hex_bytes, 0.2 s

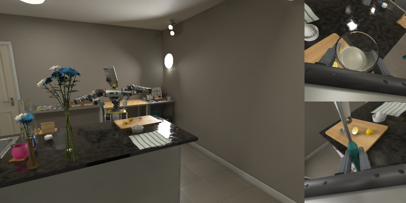R -610 390 1956, 90 37 -22, -24 0 -97, 19. L -340 319 1914, -36 58 -73, -90 -1 44, 73. Base. Camera 608, 0 18 98, 100 1 0

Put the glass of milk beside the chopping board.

7F38017F9800800800FFF8048118028008008006D883180182E
